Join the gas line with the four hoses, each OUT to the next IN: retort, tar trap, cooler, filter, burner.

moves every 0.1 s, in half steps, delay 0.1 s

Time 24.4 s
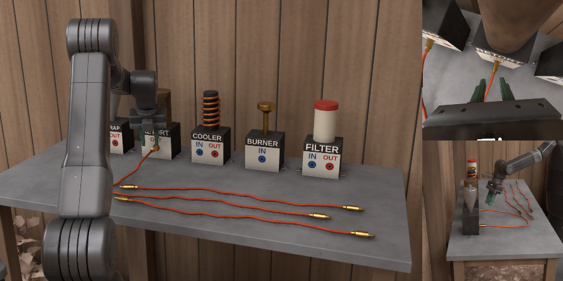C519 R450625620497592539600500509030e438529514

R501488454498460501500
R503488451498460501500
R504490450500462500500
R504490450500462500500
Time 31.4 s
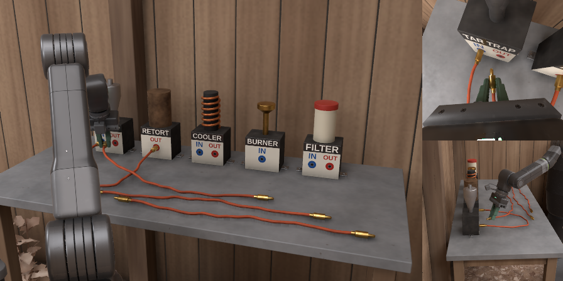C519 R412630630499592539600500504014e419539523

R508512518500538500500
R509512516501536502500
R507508512503528501500
R505504507502518499500
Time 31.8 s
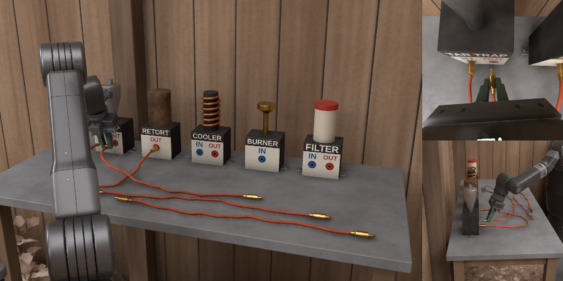C519 R413633635509592537597500476014e416544528

hold
R502498499
hold
R501498497
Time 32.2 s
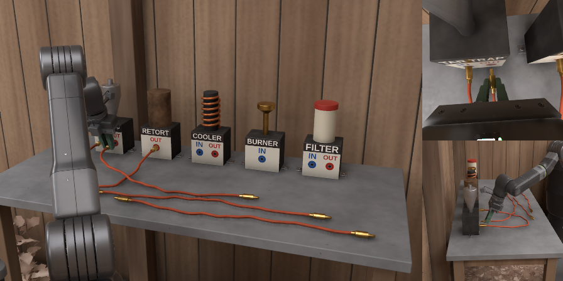C519 R414633636512592537595500468014e415545529

hold
R503496503500502500500
R504494509498502501500
R506496513
R507498516
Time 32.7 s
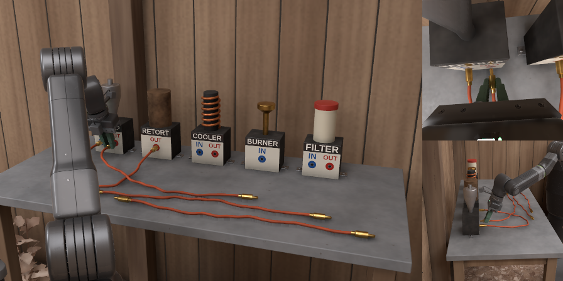C519 R414633638512592536595500468014e416546530

R510500522503500501500
R511498530506500499500
R513498536507500497500
R514498537509500496500
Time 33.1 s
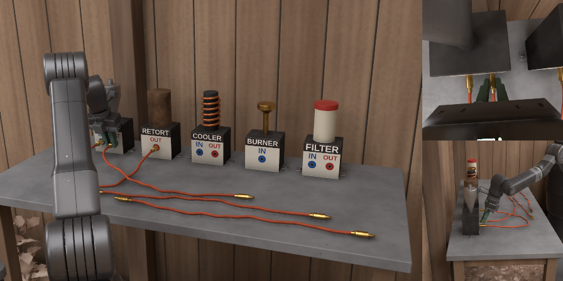C519 R415633641512593536595500468014e416550533

R514498537
R509498526
R505498511507500501500
R501498497503500501500
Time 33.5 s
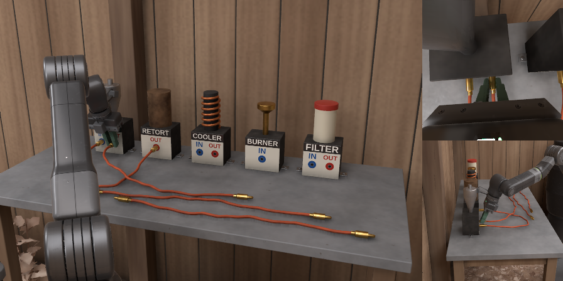C519 R416634642513592536595499468014e416552534

R500498496501500502500
hold
R503498497
hold
R503498497500500500516
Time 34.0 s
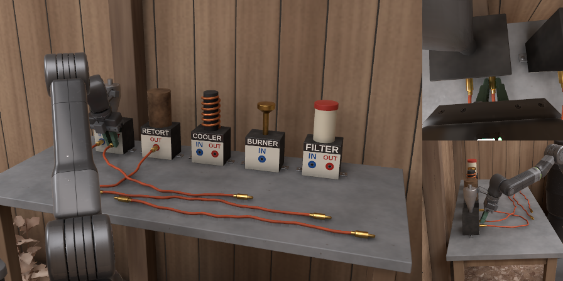C519 R416634642512593536595500468014e416550534

hold
R502498499
hold
hold
R501496497
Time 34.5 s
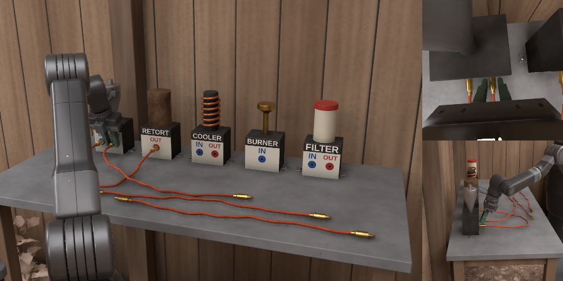C519 R416633642512593536595500468022e416551534

R500492496
R500484489502504499500
R500476480502510499500
R508464464500518500500
